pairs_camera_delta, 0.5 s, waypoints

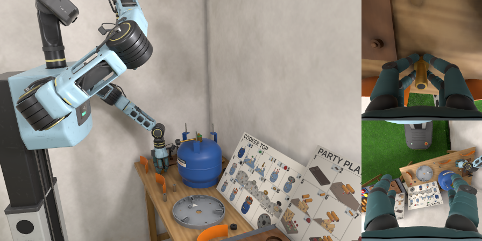R -173 -194 1042, 5 95 31, -9 -30 95, 112, tips 19 -66 131, 19 66 131, -19 66 131, -19 -66 131. L -103 263 1635, 5 95 30, 46 25 -85, 7, tips 19 10 130, 19 -12 131, -19 -10 131, -19 10 131. Base. Camera 1466, -5 -95 -31

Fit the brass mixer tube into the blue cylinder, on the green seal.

R: position x=+0 y=+0 z=+0 | L: position x=-1 y=-19 z=-6 grip=-7 thumb thumb_x=-1 thumb_y=-14 thumb_z=-7 index index_x=+0 index_y=+24 index_z=-12 middle middle_x=+0 middle_y=+19 middle_z=-10 ring ring_x=+0 ring_y=-19 ring_z=-10 | base forward=+0 left=+0 turn_left=+0.0
